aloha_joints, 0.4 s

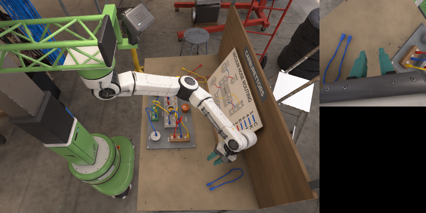R joints -16 69 89 77 81 93 61, 802 -211 171, -49 -14 -86, -76 55 34, 30. Torso joints 562. Base. Camera 591 -494 1125, -5 55 -84, 100 0 -7
[-0.283, 1.204, 1.549, 1.339, 1.412, 1.631, 1.061, 0.32, 0.562, 0.000, 0.000, 0.000]

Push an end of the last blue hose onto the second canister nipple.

[-0.130, 1.193, 1.510, 1.146, 1.444, 1.586, 1.419, 0.32, 0.562, 0.000, 0.000, 0.000]
